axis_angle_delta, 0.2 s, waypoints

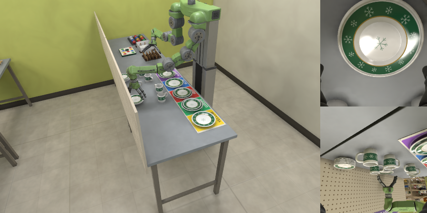R 262 -534 975, 41 52 -75, -79 62 0, 126, tips 18 -101 127, 18 102 128, -18 102 128, -18 -102 129. L 609 93 882, 0 -1 -100, 65 -76 0, 126, tips 18 85 140, 18 -85 140, -18 -85 140, -18 85 140. Base. Camera 839 1626 1919, -22 -76 -61, -94 33 -7

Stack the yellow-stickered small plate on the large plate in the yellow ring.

right position: -0.1 -0.4 -0.2; rotation: 0.92 -0.33 -0.20 0.2; thumb: 0.0 0.0 0.0; index: 0.0 0.0 0.0; middle: 0.0 0.0 0.0; ring: 0.0 0.0 0.0
left position: 0.0 -0.4 0.1; rotation: 0.97 -0.20 -0.13 0.2; thumb: 0.0 0.0 0.0; index: 0.0 0.0 0.0; middle: 0.0 0.0 0.0; ring: 0.0 0.0 0.0
